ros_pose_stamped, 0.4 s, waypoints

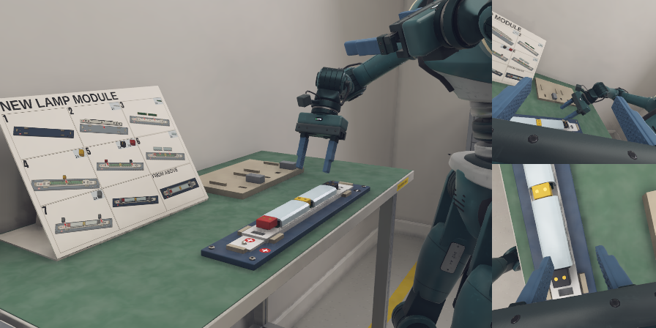R 372 -62 937, 21 33 -92, 86 -51 1, 58. L 311 284 1226, 53 -84 -7, -77 -51 38, 110. Base. Camera 484 1054 1197, 4 -97 -23, -100 -4 0
right_pose: {position: {x: 0.3717, y: -0.0619, z: 0.9367}, orientation: {x: -0.851, y: -0.486, z: -0.175, w: 0.094}}
right_gripper: {position: 0.0580}
left_pose: {position: {x: 0.3109, y: 0.2836, z: 1.2259}, orientation: {x: 0.697, y: -0.223, z: 0.522, w: 0.440}}
left_gripper: {position: 0.1100}
base: {forward: 0.0000, left: 0.0000, turn_left: 0.000}

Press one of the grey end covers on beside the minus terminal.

right_pose: {position: {x: 0.3905, y: -0.2081, z: 0.9353}, orientation: {x: -0.853, y: -0.487, z: -0.164, w: 0.091}}
right_gripper: {position: 0.0579}
base: {forward: 0.0001, left: 0.0002, turn_left: 0.000}
